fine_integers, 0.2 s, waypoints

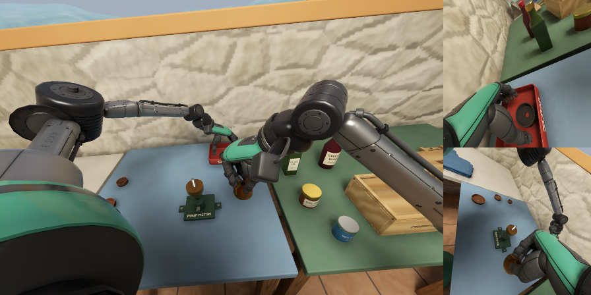R 339 166 1023, 1 0 -100, 8 100 0, 9, tips 15 31 124, 20 53 125, 3 57 125, -13 51 122, -28 52 109. L 592 383 873, 0 0 -100, -84 55 0, 82, tips 15 2 125, 21 -95 126, 4 -95 125, -12 -94 122, -28 -96 107. Base. Camera 134 51 1303, 64 49 -59, 56 -83 -8
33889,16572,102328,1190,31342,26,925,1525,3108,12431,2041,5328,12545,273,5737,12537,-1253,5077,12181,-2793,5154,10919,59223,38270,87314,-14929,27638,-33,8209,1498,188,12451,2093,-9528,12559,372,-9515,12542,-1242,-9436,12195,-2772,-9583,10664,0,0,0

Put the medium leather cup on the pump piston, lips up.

33866,16576,102386,1191,31333,23,0,1281,4894,11835,2011,4797,12347,418,4668,11974,-1175,4973,12069,-2785,5150,10920,56939,39374,88968,-14567,27834,-33,8568,1504,378,12441,2087,-9666,12542,377,-9691,12526,-1239,-9791,12182,-2755,-9767,10644,-6,-13,-2
